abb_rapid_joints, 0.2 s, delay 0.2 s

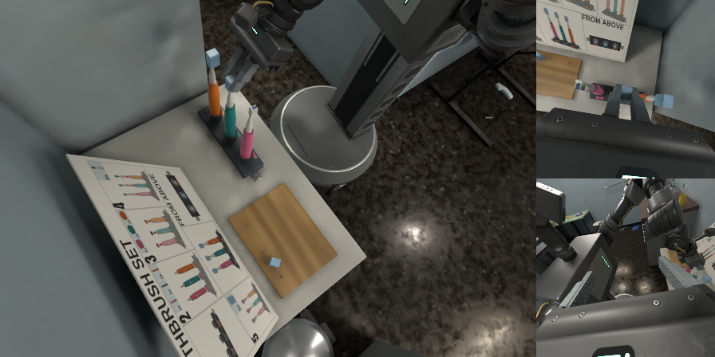R joints 94 43 -28 113 -65 53 -75, 350 -138 1288, -28 89 -35, 96 29 -5, 110. L joints 130 9 -117 110 -67 -3 14, 581 98 1021, 57 5 -82, 9 -100 0, 17. Torso joints 634. Base. Camera 754 425 1500, -27 -24 -93, -87 49 12
T_ROB_R: MoveAbsJ [93.8,43.2,-28.0,113.4,-65.1,53.1,-74.8], vmax, fine, tool0;
T_ROB_R: g_MoveTo 110.0;
T_ROB_L: MoveAbsJ [129.8,8.9,-117.1,109.9,-66.5,-3.5,13.5], vmax, fine, tool0;
T_ROB_L: g_MoveTo 16.7;
Set_torso [633.7];
Set_base [0.0,0.0,0.0];

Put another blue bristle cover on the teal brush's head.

T_ROB_R: MoveAbsJ [93.8,43.2,-28.1,113.3,-65.1,53.1,-74.8], vmax, fine, tool0;
T_ROB_L: MoveAbsJ [129.7,8.9,-117.2,110.1,-66.5,-3.7,13.6], vmax, fine, tool0;
T_ROB_L: g_MoveTo 35.7;
Set_base [0.1,0.0,0.0];
